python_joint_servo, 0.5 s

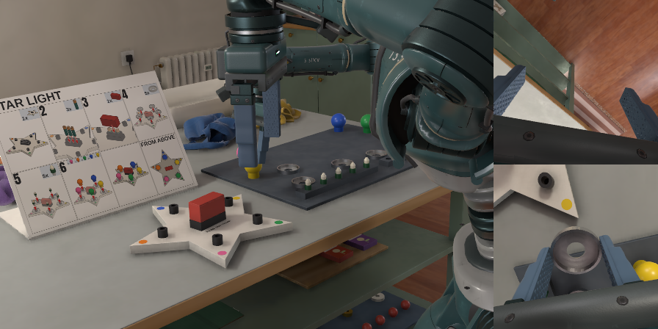R joints 65 66 -65 108 -96 84 -15, 452 -295 105, 12 16 -98, 81 -59 0, 54. L joints 10 114 23 127 -50 100 -137, 269 318 329, 0 0 -100, 0 100 0, 110. Torso joints 414. Base. Camera 71 1070 562, 26 -91 -32, -96 -26 -5
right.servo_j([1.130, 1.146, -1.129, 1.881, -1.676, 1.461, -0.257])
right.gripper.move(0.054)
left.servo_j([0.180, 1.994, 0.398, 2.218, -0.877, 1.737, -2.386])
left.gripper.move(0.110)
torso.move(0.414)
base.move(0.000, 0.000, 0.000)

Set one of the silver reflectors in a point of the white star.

right.servo_j([1.112, 0.917, -1.172, 1.821, -1.803, 1.417, -0.116])
right.gripper.move(0.045)
left.servo_j([0.180, 1.994, 0.399, 2.219, -0.876, 1.737, -2.385])
